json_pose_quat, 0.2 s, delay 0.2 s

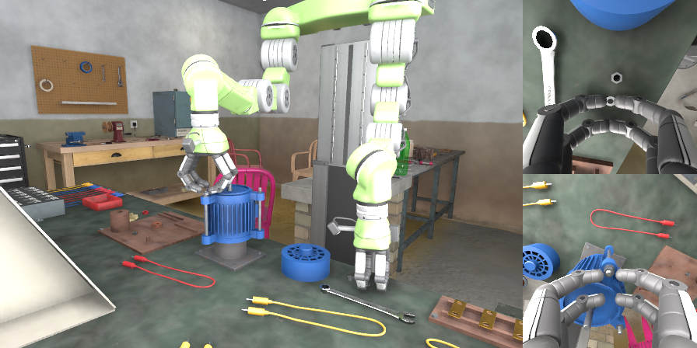R 580 -10 173, -8 -4 -100, 42 -91 0, 15, tips 19 -15 130, 18 16 131, -18 15 130, -18 -15 130. L 431 330 0, -2 8 -100, -97 -26 0, 8, tips 18 12 131, 18 -12 131, -18 -6 130, -18 6 130. Base. Camera 1076 573 356, -75 -64 -18, -65 76 1
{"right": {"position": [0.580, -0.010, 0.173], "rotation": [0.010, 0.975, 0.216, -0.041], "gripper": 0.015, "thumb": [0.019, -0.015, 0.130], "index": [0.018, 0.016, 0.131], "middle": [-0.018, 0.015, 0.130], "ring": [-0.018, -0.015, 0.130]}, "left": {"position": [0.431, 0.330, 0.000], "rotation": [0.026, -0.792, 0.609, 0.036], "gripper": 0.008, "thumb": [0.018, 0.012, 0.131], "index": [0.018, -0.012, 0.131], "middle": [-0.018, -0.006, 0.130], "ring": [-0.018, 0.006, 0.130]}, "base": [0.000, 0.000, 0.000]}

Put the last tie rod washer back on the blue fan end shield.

{"right": {"position": [0.584, -0.015, 0.173], "rotation": [0.018, 0.916, 0.400, -0.040], "gripper": 0.014, "index": [0.018, 0.015, 0.131], "middle": [-0.018, 0.014, 0.130], "ring": [-0.018, -0.015, 0.131]}, "left": {"position": [0.431, 0.331, -0.001], "gripper": 0.000, "thumb": [0.018, 0.008, 0.128], "index": [0.018, -0.005, 0.128], "middle": [-0.018, -0.003, 0.128], "ring": [-0.018, 0.003, 0.128]}}
